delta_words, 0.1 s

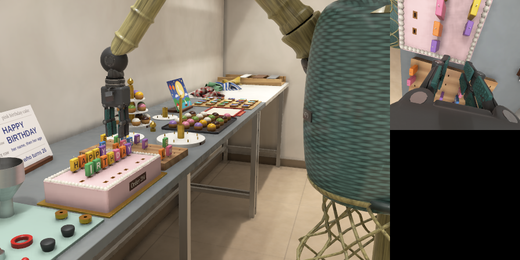R -258 310 1274, 0 100 0, -93 0 37, 34. Base. Camera 447, 0 23 97, 100 0 0

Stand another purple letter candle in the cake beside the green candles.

R right 7 down 2 away 56 tipaway 0 B500500500
